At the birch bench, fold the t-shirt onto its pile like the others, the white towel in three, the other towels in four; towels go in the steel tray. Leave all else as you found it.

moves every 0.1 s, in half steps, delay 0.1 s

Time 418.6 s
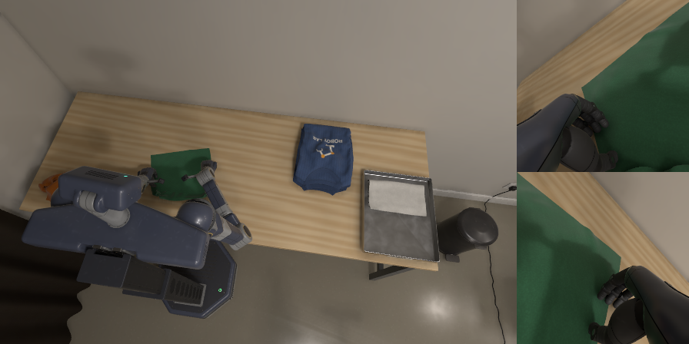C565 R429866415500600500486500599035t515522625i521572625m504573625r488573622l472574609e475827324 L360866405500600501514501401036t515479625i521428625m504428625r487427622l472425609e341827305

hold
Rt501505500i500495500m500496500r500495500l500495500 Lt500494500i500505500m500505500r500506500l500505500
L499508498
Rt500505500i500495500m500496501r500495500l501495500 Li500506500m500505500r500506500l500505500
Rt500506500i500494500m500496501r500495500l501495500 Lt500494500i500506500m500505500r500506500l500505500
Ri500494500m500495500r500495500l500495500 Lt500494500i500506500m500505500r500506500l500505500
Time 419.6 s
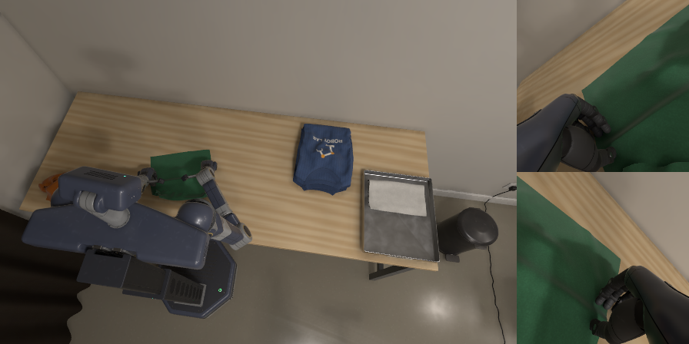C565 R429866415500600500486500599018t514528625i521561626m504562626r488561622l472563609e475827324 L360866405500600500514500401019t514472625i521439626m504437626r487441622l472437609e341827305

Ri500493499m500494500r500495500l500495500 Li500508499m500506499r500505500l500505500
Ri500491499m500494500r500495500l500494500 Li500507499m500505500r500505500l500505500
Ri500492499m500494500r500495500l500494500 Li500506500m500504501r500506500l501505500
Ri500493499m500494500r500495500l500494500 Li500505499m500505500r500505500l501505500
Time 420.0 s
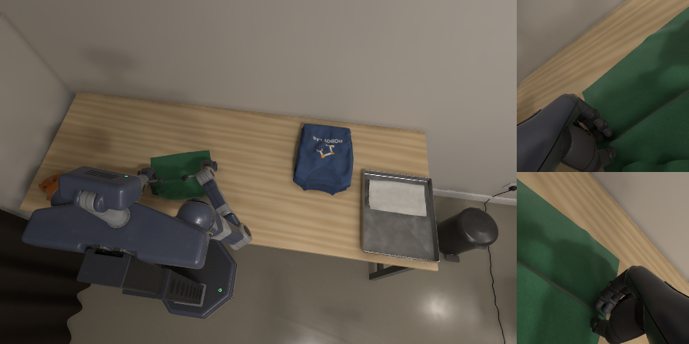C565 R429866415500600500486500599010t515530624i521554626m504555626r488555622l472556609e475827324 L360866405500600501514501401012t515473624i521447626m504444625r487448622l472443609e341827305

Ri500493498m500494500r500494500l500494500 Li500506499m500505500r500504500l500505500
Rm500495500r500494500 Lm500505500l500505500
R501506498t500505499m500500499 Lm500505500l500504500
Rt500510498i499495498m500500499 Lm500505500
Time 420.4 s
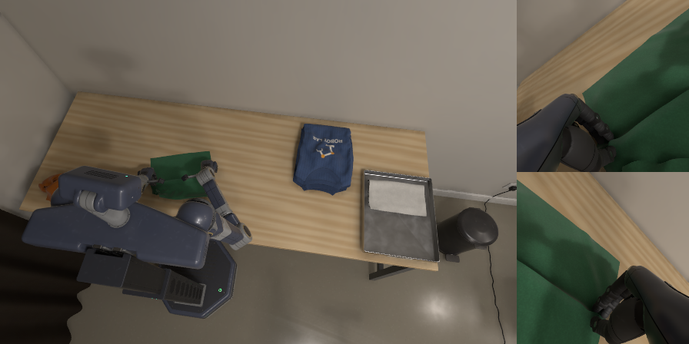C565 R429866415500600500486500599003t515530624i521548625m504547625r488548622l472549610e475827324 L360866405500600501514501401006t516472624i521453625m504450625r487453622l472449609e341827305

Rt501513497i499494497m500500499 Lt500494499m500500499
R500508500 Lt500489498i499503499m500500499
L499508496t500486497i499505498m500501499
R500506500
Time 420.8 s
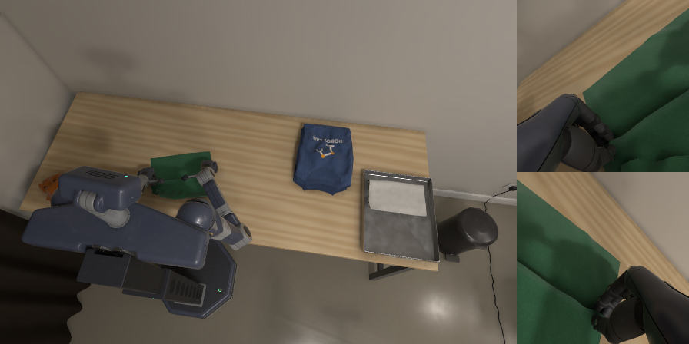C565 R429866415500600500486500599000t515534624i521549625m504548624r488547622l472549609e475827324 L360866405500600500514500401001t516468624i521453625m504451624r487453622l472451609e341827304

L499508498
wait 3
R500508500
hold
R500506500
hold
L499510498
hold
L499508498
R500508500 Lm501502499
hold
hold
R500506500
hold
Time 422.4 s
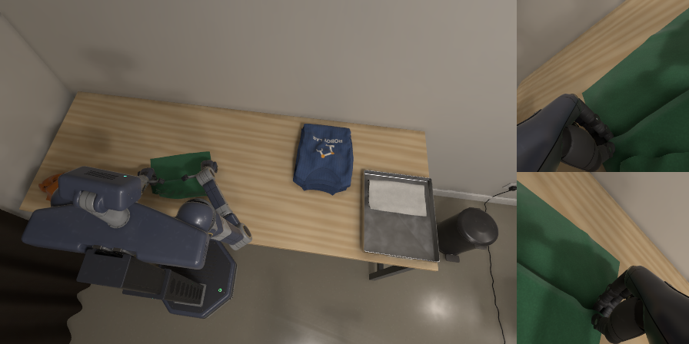C565 R429866415500600500486500599000t515534624i521549625m504548624r488547622l472549609e474827324 L360867405500600500514500401000t516467624i521452625m504452624r487453622l472451609e341827304

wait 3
R500494500 L498496499
R500482500 L498484499
R500470500 L499470502
R500464500 L500464500500500500500
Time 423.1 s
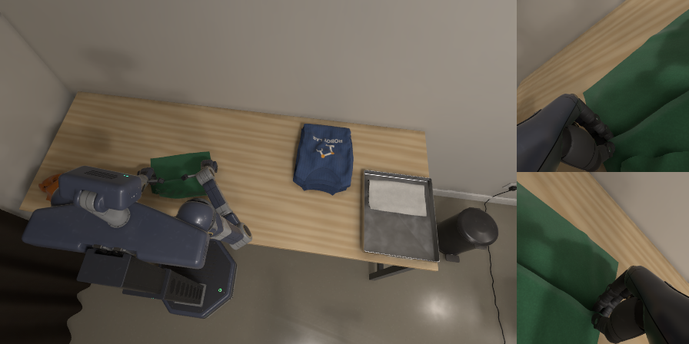C565 R429864415500600500486501599000t515535624i521549625m504549625r488547622l472549609e475827325 L360864405500600500514500401000t516466624i521452625m504452624r487453622l472451609e341827305

R502458501 L499458502t500491498
R502454501502502501500 L500454506502504501500i499507497
R504450501504504501500 L503450511
R504448501504506499500 L502448513502504501500m500502500
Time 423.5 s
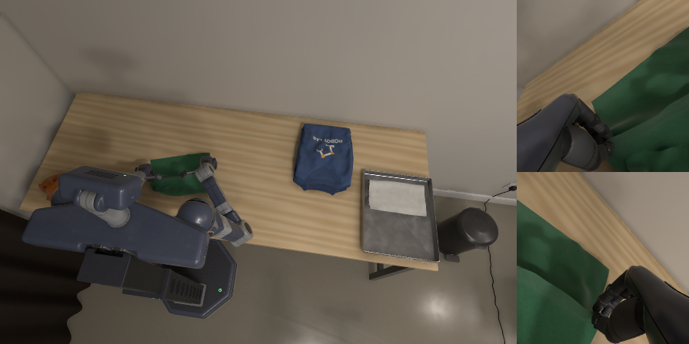C565 R429855416500600501487499599000t515535624i521549625m504549625r488547622l472549609e476826328 L360855407500600501513501401000t516465624i521451625m504453624r487453622l472451609e341829310

R506446502 L504446516504506501500
R507446504504504501500 L505446518504506501500
R509446507504508501500e517486530 L507446525504506499500t501491497
R510446509504510499500e517482536 L508446529504508499500
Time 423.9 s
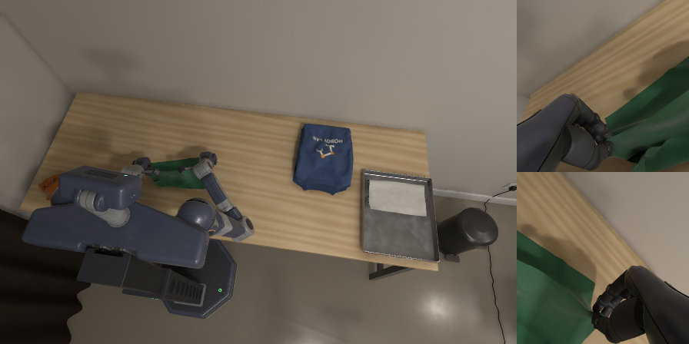C565 R431843417500600504491496600000t515535624i521549625m504549625r488547622l472549609e478824333 L361843411499600503509503400000t515465624i521451625m504453625r487453622l472451609e340831321

R509446513506510500500e514484537 L509446534506510502500
R511446513506510500500 L510446538506512500500
R510448515506510500500 L511450543506512500500
R511452520506510500500 L510452544506510500500
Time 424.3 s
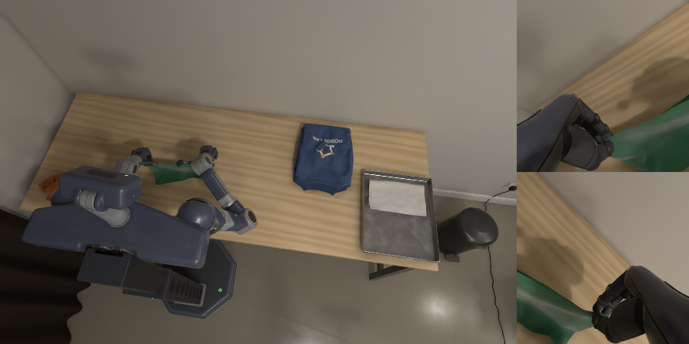C565 R433831420500600508499492600000t515535624i521549625m504549625r488547622l472549609e481820342 L363831419500600508501508400000t515465624i521451625m504453625r487453622l472451609e340832337

R514460525506510500500 L514460548506510500500
R515466529506510500500 L514466554506510500500
R514472533506510500500 L515472558507508498500
R512476537506510500500 L515476558507508498500
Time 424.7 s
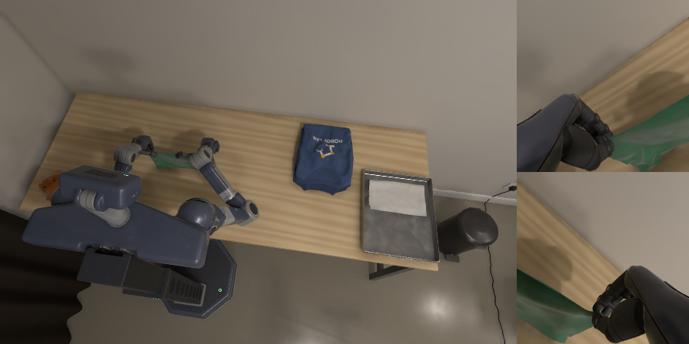C565 R436823427501599512506488599000t515535624i521549625m504549625r488547622l472549609e482817349 L366823431500599512493512401000t515465624i521451625m504453625r487453622l472451609e340830352

R512476539506508500500e508478529 L515476558506510500500
R511476534508508500500e507478527 L515478556506508500500
R507486519 L509486534504504499500
R503496505502502499500 L502494509502502499500
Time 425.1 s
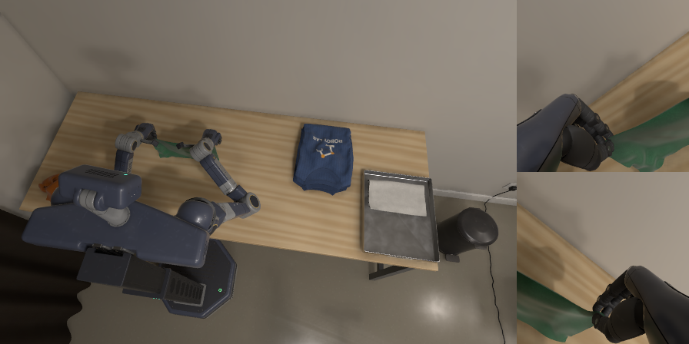C565 R439818435502599517513483598000t515535624i521549625m504549625r488547622l472549609e483813354 L369819444502599516488516402000t515465624i521451625m504453625r487453622l472451609e340827362

hold
hold
hold
L501500498
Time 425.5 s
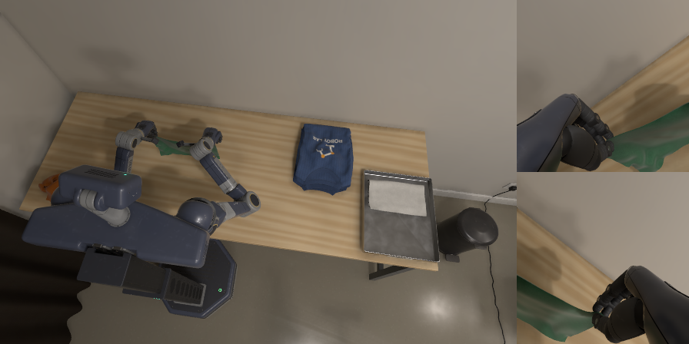C565 R439818435503598517513483598000t515535624i521549625m504549625r488547622l472549609e483813354 L369818444502599516487517402000t515465624i521451625m504453625r487453622l472451609e340827361

hold
hold
hold
L499500496
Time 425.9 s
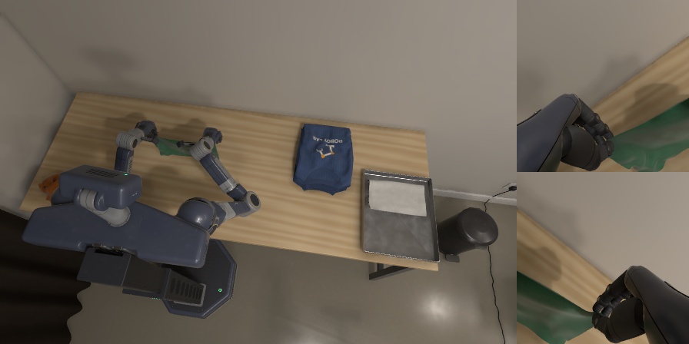C565 R439818435503598517513483598000t515535624i521549625m504549625r488547622l472549609e483813354 L370818445502599516487517402000t515465624i521451625m504453625r487453622l472451609e340827361

hold
hold
hold
hold
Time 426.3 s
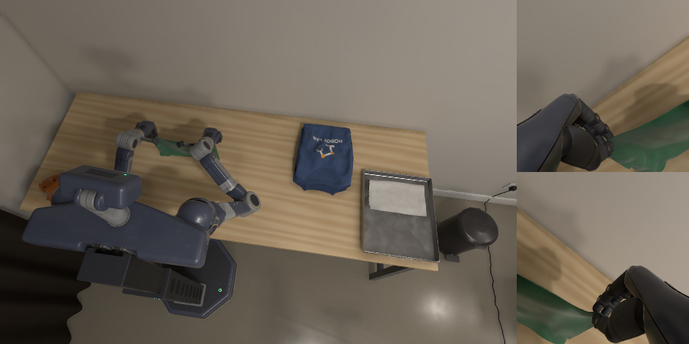C565 R439818435503598517513483598000t515535623i521549625m504549625r488547622l472549609e483813354 L370818444502599516487517402000t515465624i521451625m504453625r487453622l472451609e340827361

hold
hold
hold
hold
